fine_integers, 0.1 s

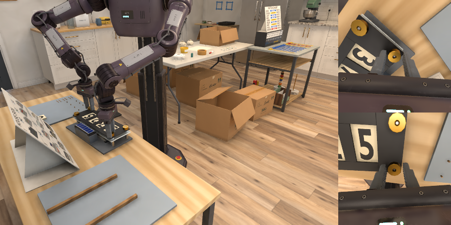R 281 -244 78, 0 0 -100, -36 -93 0, 33. L 503 -12 81, 0 -1 -100, 99 14 0, 33. Base. Camera 1286 437 618, -87 -20 -46, -22 98 -1
28053,-24388,7837,-30866,5754,-6,3274,50272,-1216,8069,20605,23654,-51,3327,0,0,0

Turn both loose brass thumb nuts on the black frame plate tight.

28116,-24375,7862,-31352,-1473,17,3274,50245,-1164,8070,14030,28066,-24,3327,7,18,2
